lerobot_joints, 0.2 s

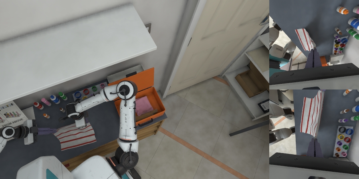R joints 125 39 -125 118 108 -69 1, 394 -178 176, 2 -2 -100, 92 -40 2, 2. L joints 103 26 -113 82 139 -61 102, 474 10 174, -21 -54 -82, 90 -42 5, 2. Torso joints 357. Base. Camera -14 -242 1281, 31 -26 -91, -65 -76 -1
{"right_j1.pos": 125.3, "right_j2.pos": 39.3, "right_j3.pos": -125.2, "right_j4.pos": 118.1, "right_j5.pos": 108.2, "right_j6.pos": -69.3, "right_j7.pos": 0.5, "right_grip.pos": 2, "left_j1.pos": 102.8, "left_j2.pos": 26.4, "left_j3.pos": -112.6, "left_j4.pos": 81.7, "left_j5.pos": 139.0, "left_j6.pos": -61.1, "left_j7.pos": 101.7, "left_grip.pos": 2, "t1.pos": 357.0, "forward.pos": 0.0, "left.pos": 0.0, "turn_left.pos": 0.0}

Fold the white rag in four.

{"right_j1.pos": 122.8, "right_j2.pos": 40.1, "right_j3.pos": -124.7, "right_j4.pos": 115.7, "right_j5.pos": 105.8, "right_j6.pos": -69.6, "right_j7.pos": -1.1, "right_grip.pos": 2, "left_j1.pos": 100.9, "left_j2.pos": 24.0, "left_j3.pos": -112.1, "left_j4.pos": 77.2, "left_j5.pos": 138.7, "left_j6.pos": -61.2, "left_j7.pos": 100.3, "left_grip.pos": 2, "t1.pos": 356.8, "forward.pos": 0.0, "left.pos": 0.0, "turn_left.pos": 0.0}
